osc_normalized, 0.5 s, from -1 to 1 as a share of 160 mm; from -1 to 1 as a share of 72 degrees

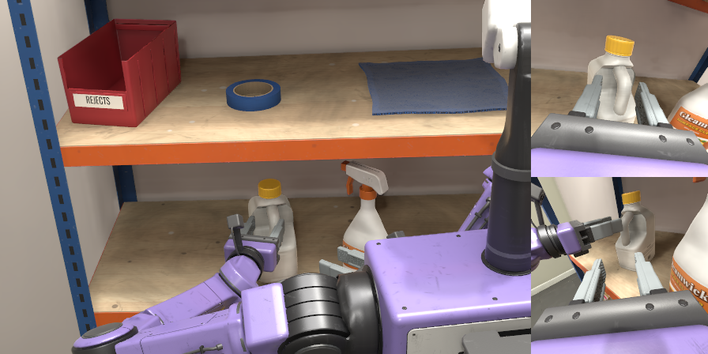R 481 148 971, 74 67 -5, 67 -74 0, 45. L 592 267 995, 93 -36 -2, -36 -93 0, 50. Camera -707 340 1807, 88 -5 -47, -9 -99 -6

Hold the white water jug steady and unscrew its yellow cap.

[0.239, 0.176, 0.011, 0.000, -0.001, -0.023, 0.04, 0.088, 0.104, 0.166, -0.004, -0.015, -0.180, -0.70]
